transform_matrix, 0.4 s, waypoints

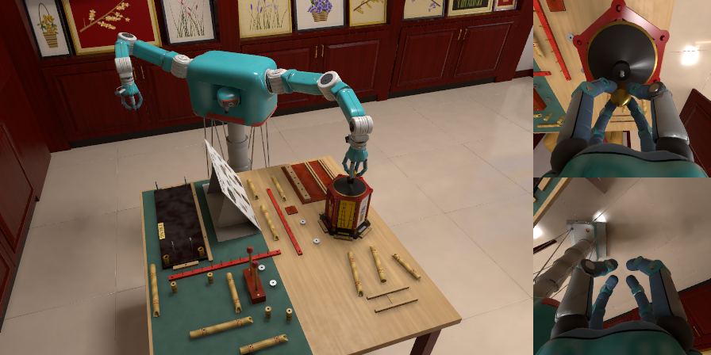R 316 -402 334, 0 0 -100, -66 -75 0, 21, tips 0 -17 123, 17 0 123, 0 17 123, -17 0 123. L 398 730 279, 0 0 -100, -99 15 0, 20, tips 0 16 122, 19 0 122, 0 -18 122, -16 0 123. Base. Camera 1672 900 1178, -74 -32 -59, -39 92 -2
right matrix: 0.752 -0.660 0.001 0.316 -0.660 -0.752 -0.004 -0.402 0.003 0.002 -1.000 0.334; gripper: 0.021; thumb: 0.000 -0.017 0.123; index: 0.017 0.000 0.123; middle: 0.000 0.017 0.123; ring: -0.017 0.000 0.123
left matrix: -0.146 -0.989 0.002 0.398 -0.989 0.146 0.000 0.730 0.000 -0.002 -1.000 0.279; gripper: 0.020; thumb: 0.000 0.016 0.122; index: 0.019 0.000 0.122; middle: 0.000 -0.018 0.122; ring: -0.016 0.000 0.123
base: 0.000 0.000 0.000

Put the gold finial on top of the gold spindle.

right gripper: 0.022; index: 0.017 0.000 0.122
left matrix: -0.026 -1.000 -0.005 0.394 -1.000 0.026 -0.006 0.726 0.006 0.005 -1.000 0.277; gripper: 0.006; thumb: -0.001 0.003 0.115; index: 0.002 -0.001 0.113; middle: -0.004 0.002 0.111; ring: -0.001 -0.001 0.116
